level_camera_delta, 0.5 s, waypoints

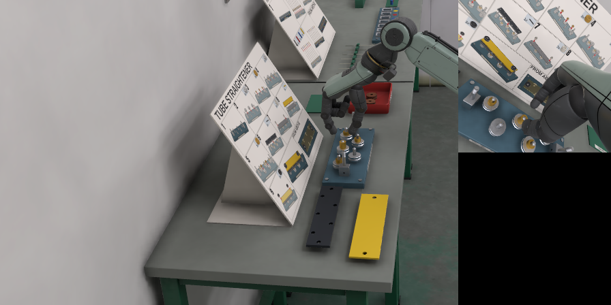R 182 813 1646, -4 100 1, -97 -4 25, 13, tips 20 34 149, 21 78 150, 8 53 89, -13 48 80. Base. Camera 1749, -5 46 89, 99 11 0

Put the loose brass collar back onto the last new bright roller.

R499531502500500500494t500504499i500495499m501500501r500500499 B500500500
